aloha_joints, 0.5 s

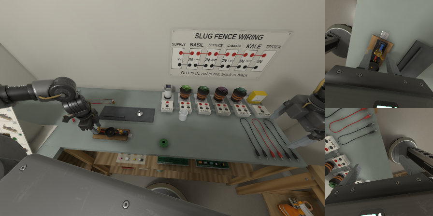R joints 138 49 -127 124 -74 25 -116, 428 -355 270, 0 0 -100, -100 -7 0, 110. L joints 98 76 -114 123 -75 -8 66, 353 470 61, 0 0 -100, 94 34 0, 40. Torso joints 773. Base. Camera 126 19 616, 64 16 -75, 24 -97 0
[1.704, 1.334, -1.996, 2.155, -1.305, -0.138, 1.149, 0.36, 2.401, 0.858, -2.224, 2.158, -1.300, 0.436, -2.025, 1.00, 0.773, 0.000, 0.000, 0.000]

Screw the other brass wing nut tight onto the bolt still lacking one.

[1.674, 1.340, -1.961, 2.151, -1.310, -0.137, 1.601, 0.36, 2.401, 0.858, -2.224, 2.157, -1.300, 0.436, -2.025, 1.00, 0.773, 0.000, 0.000, 0.000]
